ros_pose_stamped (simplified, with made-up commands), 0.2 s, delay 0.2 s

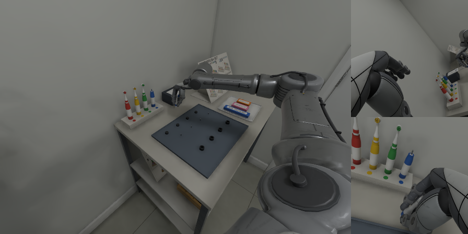R 704 -417 131, -1 24 -97, 100 7 1, 4, tips 17 38 133, 26 59 135, 7 59 135, -11 45 61. L 561 224 369, 42 -51 -75, -44 61 -66, 104, tips 9 10 133, 25 -112 135, 6 -113 135, -11 -113 131. Base. Head -32 37. Camera 129 -47 553, 67 -42 -61, -53 -85 0
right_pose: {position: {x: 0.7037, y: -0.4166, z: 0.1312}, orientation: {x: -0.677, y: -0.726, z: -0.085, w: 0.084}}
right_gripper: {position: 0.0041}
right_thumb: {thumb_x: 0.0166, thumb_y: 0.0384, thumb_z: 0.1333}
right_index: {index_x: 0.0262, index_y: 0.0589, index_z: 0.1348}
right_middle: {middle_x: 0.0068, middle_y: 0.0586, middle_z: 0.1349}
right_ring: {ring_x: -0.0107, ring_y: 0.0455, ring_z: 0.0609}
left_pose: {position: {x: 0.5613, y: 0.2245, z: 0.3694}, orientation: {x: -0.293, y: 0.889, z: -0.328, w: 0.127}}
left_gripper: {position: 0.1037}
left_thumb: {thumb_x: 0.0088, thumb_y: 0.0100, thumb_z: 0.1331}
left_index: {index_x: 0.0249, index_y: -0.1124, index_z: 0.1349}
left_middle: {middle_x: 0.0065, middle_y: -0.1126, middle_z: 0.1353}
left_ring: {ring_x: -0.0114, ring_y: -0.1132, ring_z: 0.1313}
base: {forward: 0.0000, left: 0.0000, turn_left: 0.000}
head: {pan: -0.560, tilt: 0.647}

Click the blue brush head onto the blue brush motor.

right_pose: {position: {x: 0.7892, y: -0.3860, z: 0.1733}, orientation: {x: -0.776, y: -0.620, z: -0.096, w: 0.066}}
right_gripper: {position: 0.0000}
right_thumb: {thumb_x: 0.0177, thumb_y: 0.0556, thumb_z: 0.1264}
right_index: {index_x: 0.0237, index_y: 0.0494, index_z: 0.1311}
right_middle: {middle_x: 0.0063, middle_y: 0.0509, middle_z: 0.1308}
right_ring: {ring_x: -0.0107, ring_y: 0.0461, ring_z: 0.0604}
left_pose: {position: {x: 0.5614, y: 0.2247, z: 0.3693}, orientation: {x: -0.293, y: 0.889, z: -0.328, w: 0.127}}
left_thumb: {thumb_x: 0.0088, thumb_y: 0.0099, thumb_z: 0.1331}
left_index: {index_x: 0.0249, index_y: -0.1125, index_z: 0.1348}
head: {pan: -0.559, tilt: 0.647}
